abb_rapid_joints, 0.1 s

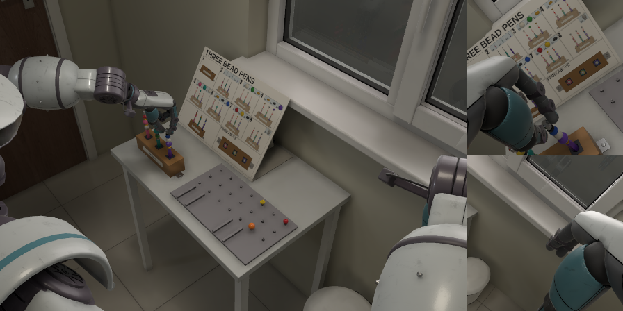R joints 63 103 -20 109 95 -64 16, 594 -582 1175, -1 0 -100, 100 0 -1, 119, tips 21 -14 152, 30 130 154, 6 130 155. L joints 95 65 -76 115 47 -53 47, 741 263 890, 12 -2 -99, -96 24 -12, 0, tips 10 -50 152, 36 -66 153, 9 -54 89. Torso joints 418. Base. Camera -16 -640 1823, 57 47 -67, 64 -77 0
T_ROB_R: MoveAbsJ [62.7,102.8,-20.2,109.4,95.3,-64.4,16.2], vmax, fine, tool0;
T_ROB_R: g_MoveTo 119.0;
T_ROB_R: Set_thumb [21.3,-13.6,151.9];
T_ROB_R: Set_index [30.0,129.6,153.6];
T_ROB_R: Set_middle [5.7,130.3,154.5];
T_ROB_L: MoveAbsJ [94.7,64.6,-76.4,114.9,46.7,-52.9,46.6], vmax, fine, tool0;
T_ROB_L: g_MoveTo 0.0;
T_ROB_L: Set_thumb [9.7,-49.7,152.0];
T_ROB_L: Set_index [35.8,-65.9,153.4];
T_ROB_L: Set_middle [8.9,-53.8,88.6];
Set_torso [417.6];
Set_base [0.0,0.0,0.0];

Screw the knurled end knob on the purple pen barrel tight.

T_ROB_L: Set_thumb [12.5,-41.8,152.5];
T_ROB_L: Set_index [33.1,-73.6,154.3];
T_ROB_L: Set_middle [8.9,-53.8,88.8];
Set_base [-0.1,-0.1,0.0];
